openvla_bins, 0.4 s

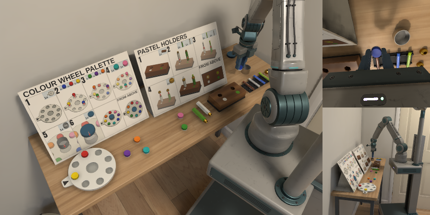R 379 -202 1275, 0 68 74, 84 -40 37, 24. Base. Camera 893, 0 -67 -74

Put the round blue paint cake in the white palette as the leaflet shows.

75 160 92 128 128 128 1 128 128 128
